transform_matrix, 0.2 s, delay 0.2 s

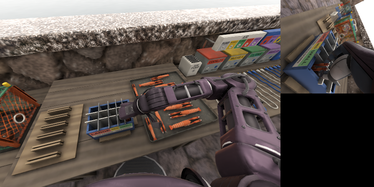R 330 52 118, 35 12 -93, -23 97 3, 9, tips 13 23 105, 13 54 106, 6 37 60, -9 34 53, -18 33 48. Base. Head -1 50. Camera 128 -4 522, 64 -2 -77, -3 -100 0
matrix: -0.908 -0.230 0.351 0.330 -0.202 0.973 0.116 0.052 -0.368 0.035 -0.929 0.118; gripper: 0.009; thumb: 0.013 0.023 0.105; index: 0.013 0.054 0.106; middle: 0.006 0.037 0.060; ring: -0.009 0.034 0.053; little: -0.018 0.033 0.048
base: 0.000 0.000 0.000
head: -0.026 0.872

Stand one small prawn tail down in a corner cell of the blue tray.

matrix: -0.908 -0.230 0.351 0.330 -0.202 0.973 0.115 0.052 -0.368 0.034 -0.929 0.118; gripper: 0.007; thumb: 0.013 0.025 0.105; index: 0.013 0.053 0.106; little: -0.018 0.033 0.049
